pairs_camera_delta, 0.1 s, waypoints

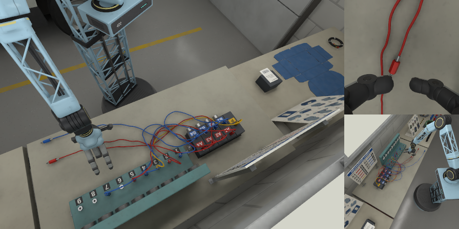R -364 158 824, -8 52 85, 42 79 -44, 23, tips 0 -24 158, 30 125 157, 0 22 160, -30 125 157. Base. Camera 907, 6 -44 -89

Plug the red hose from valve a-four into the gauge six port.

position x=+2 y=+4 z=+11 rotation rx=-0.2 ry=+1.4 rz=+4.2 grip=+1 thumb thumb_x=+0 thumb_y=+0 thumb_z=+0 index index_x=+0 index_y=+0 index_z=+0 middle middle_x=+0 middle_y=+1 middle_z=+0 ring ring_x=+0 ring_y=+0 ring_z=+0 | base forward=+0 left=+0 turn_left=+0.0
